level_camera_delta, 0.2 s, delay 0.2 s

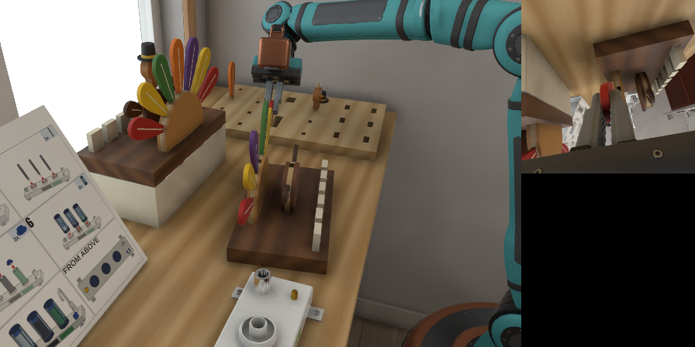R 36 422 996, -12 65 -75, 99 -1 -17, 7. Base. Camera 554, 1 51 86, 100 -3 0

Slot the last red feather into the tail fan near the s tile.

R502505452494500501493
